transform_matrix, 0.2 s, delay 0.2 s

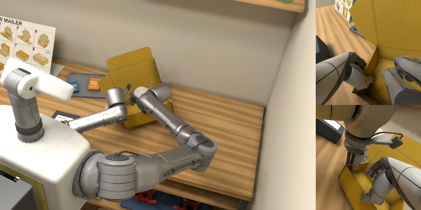R 713 21 909, 24 9 -97, 30 94 16, 58, tips 13 15 133, 25 89 136, 7 89 135, -11 89 132. L 687 90 839, 39 -37 -84, -10 -93 36, 10, tips 19 -49 131, 23 -80 136, 6 -69 135, -11 -60 129. Base. Camera -461 -587 2111, 68 30 -67, 45 -89 6
right matrix: -0.925 0.295 0.238 0.713 0.323 0.942 0.089 0.021 -0.198 0.159 -0.967 0.909; gripper: 0.058; thumb: 0.013 0.015 0.133; index: 0.025 0.089 0.136; middle: 0.007 0.089 0.135; ring: -0.011 0.089 0.132
left matrix: 0.916 -0.104 0.388 0.687 0.053 -0.926 -0.374 0.090 0.398 0.364 -0.842 0.839; gripper: 0.010; thumb: 0.019 -0.049 0.131; index: 0.023 -0.080 0.136; middle: 0.006 -0.069 0.135; ring: -0.011 -0.060 0.129
base: 0.000 0.000 0.000

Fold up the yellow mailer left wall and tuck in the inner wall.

right matrix: -0.928 0.285 0.239 0.709 0.323 0.936 0.138 0.029 -0.185 0.205 -0.961 0.903; gripper: 0.042; thumb: 0.017 0.039 0.130; index: 0.025 0.090 0.136; middle: 0.006 0.090 0.135; ring: -0.011 0.091 0.132
left matrix: 0.908 -0.149 0.391 0.685 0.032 -0.907 -0.420 0.083 0.417 0.394 -0.819 0.837; gripper: 0.000; thumb: 0.020 -0.067 0.122; index: 0.022 -0.052 0.129; middle: 0.006 -0.059 0.132
